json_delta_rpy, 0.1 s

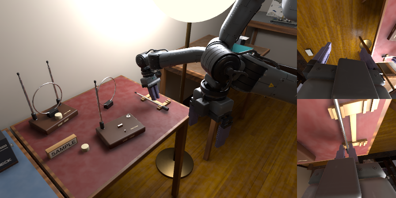R 296 -527 56, -10 37 -92, -97 -26 0, 17. L 462 -37 280, 0 0 -100, 0 -100 0, 94. Base. Camera 844 255 698, -45 -69 -56, -84 54 0

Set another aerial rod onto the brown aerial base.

{"right": {"position": {"x": 0.2, "y": -0.4, "z": -8.1}, "rotation": {"roll": 1.6, "pitch": 0.7, "yaw": 0.0}}}
